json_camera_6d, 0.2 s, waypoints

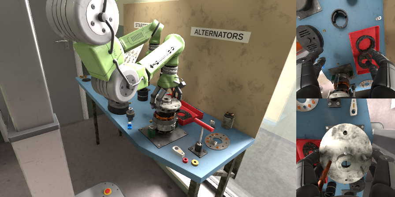R 79 28 756, -6 90 43, -82 21 -54, 97, tips 18 -57 147, 18 56 147, -18 56 147, -18 -55 147. L 26 -127 972, -4 90 43, 96 -8 26, 114, tips 18 65 147, 18 -65 147, -18 -65 147, -18 65 147. Base. Camera 500, 4 -90 -43
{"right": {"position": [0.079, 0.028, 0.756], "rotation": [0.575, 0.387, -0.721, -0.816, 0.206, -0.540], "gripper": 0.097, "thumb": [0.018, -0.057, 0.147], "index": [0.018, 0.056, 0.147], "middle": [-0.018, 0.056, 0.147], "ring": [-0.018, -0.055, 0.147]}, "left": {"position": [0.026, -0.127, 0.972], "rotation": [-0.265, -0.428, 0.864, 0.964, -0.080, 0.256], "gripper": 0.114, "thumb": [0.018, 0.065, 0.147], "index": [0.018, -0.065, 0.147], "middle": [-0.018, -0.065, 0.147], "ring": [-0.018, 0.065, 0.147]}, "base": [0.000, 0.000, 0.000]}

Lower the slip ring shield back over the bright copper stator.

{"right": {"position": [0.079, 0.037, 0.760], "rotation": [0.575, 0.387, -0.721, -0.816, 0.207, -0.540], "gripper": 0.083, "thumb": [0.018, -0.020, 0.145], "index": [0.019, -0.003, 0.135], "middle": [-0.017, -0.004, 0.134], "ring": [-0.017, 0.002, 0.136]}, "left": {"position": [0.026, -0.126, 0.972], "rotation": [-0.266, -0.432, 0.862, 0.963, -0.085, 0.254], "gripper": 0.114, "thumb": [0.018, 0.065, 0.147], "index": [0.018, -0.065, 0.147], "middle": [-0.018, -0.066, 0.147], "ring": [-0.018, 0.065, 0.147]}, "base": [0.000, 0.000, 0.000]}
